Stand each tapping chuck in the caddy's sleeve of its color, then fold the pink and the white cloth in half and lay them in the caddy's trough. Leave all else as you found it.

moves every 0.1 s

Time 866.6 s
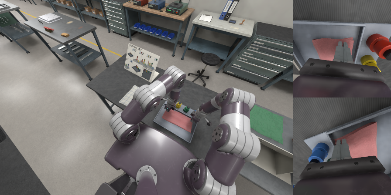C558 R594707317500600500433500426004e583584296 L547707344500600499567501574004e527584328

R500481502 L501481503
R499485500 L500485501
hold
L499499499
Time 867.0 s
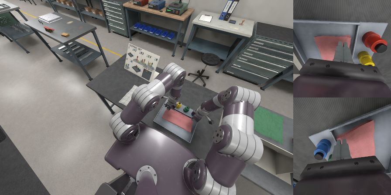C558 R594702318500600500433500426004e583580295 L547702345500600500567500574004e526580328

R500500500
hold
hold
R498490499 L499491499
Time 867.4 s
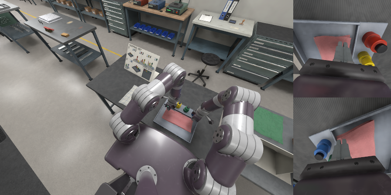C558 R594702318500600500433500426004e582580295 L547702345500600500567501575004e526580327

R495481499500500500509 L496482499500500500513
R482475497 L484474498
R466476493500500500511 L470473496500500500524
R453480491 L460475495
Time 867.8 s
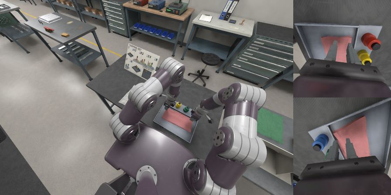C558 R587694317500600500433500426025e576571293 L541693344500600500567500574032e520571326

R447485491500500500510 L457480495500500500507
R447487491500500501500 L464485495
R451488491500500501505 L475490497
R462491492 L488495498
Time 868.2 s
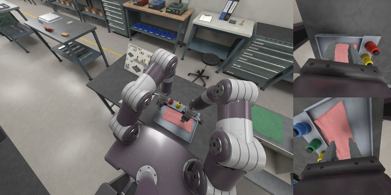C558 R567688314501600500433501426040e563564292 L528687343500600500567500575039e512563327

R473494494
R486497496 L500499499
hold
R499499499
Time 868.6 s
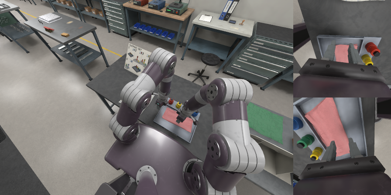C558 R560687313501600500433500426040e558563291 L526686343500600500567500575039e511562327

hold
B500501500
B499506502
B498516505
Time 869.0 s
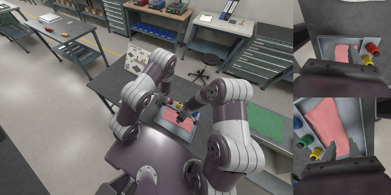C558 R559686313500600500433500426040e557562291 L526686343500600500567500575039e511562327

B497529509
B495541512
B493550515
B492558518
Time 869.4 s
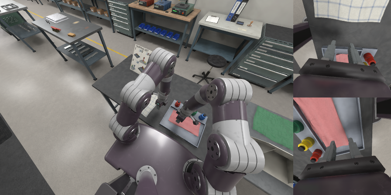C558 R559687313500600500433500426040e556562291 L525686343500600500567500574039e510562327

B492563520
B491567521
B491568521
B491567521
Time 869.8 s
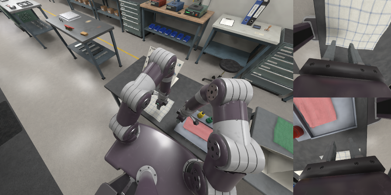C558 R560686313500600500433500426040e557562291 L526686343500600500567500574039e511562327

B492563520
B493557518
B494549515
B495539512
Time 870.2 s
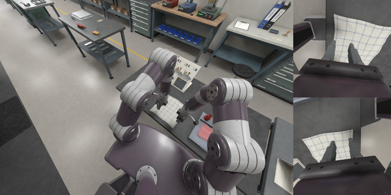C558 R560686312501600500433500426040e557562291 L527686343500600500567500575039e510562327

B496528509
B498516505
R502500498
hold
